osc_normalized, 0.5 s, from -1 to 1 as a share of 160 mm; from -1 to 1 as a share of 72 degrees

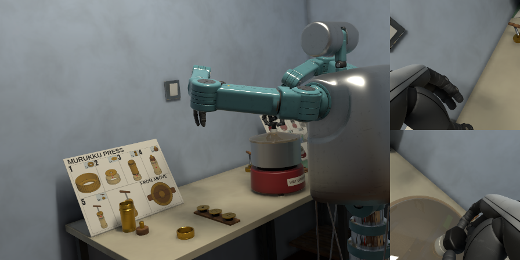R 424 -53 269, -1 0 -100, 100 -8 -1, 20, tips 16 22 107, 17 71 108, 6 43 63. L 580 217 326, 0 1 -100, -91 42 1, 34, tips 15 -22 125, 24 -72 125, 6 -71 126. Base. Camera -634 1283 528, 76 -64 -14, -65 -75 -10

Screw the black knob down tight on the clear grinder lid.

[0.017, 0.008, -0.001, 0.003, 0.000, 0.768, 0.43, 0.004, -0.022, 0.000, -0.007, 0.037, -0.006, 0.000, -0.001, 0.055, 0.000, 0.000, 0.000, 0.000, 0.000, 0.000, 0.28, 0.000, 0.000, 0.000, 0.000, 0.000, 0.000, 0.000, 0.000, 0.000, 0.000, 0.000, 0.000]
